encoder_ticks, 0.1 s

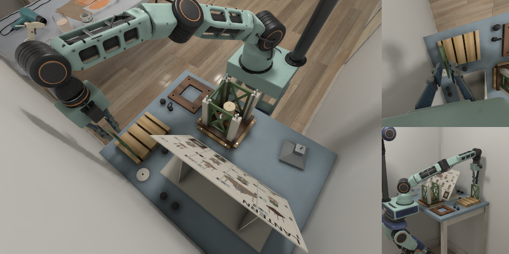R joints -149 -63 -116 32 -55 100 -92, 667 -181 188, 0 0 -100, -100 0 0, 22. Torso joints 283. Base. Camera 692 203 698, -33 -33 -88, -63 78 -6
349,1328,729,2409,1424,3189,999,22,283,0,0,2048

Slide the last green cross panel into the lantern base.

389,1319,736,2498,1424,3134,1034,22,283,0,0,2048
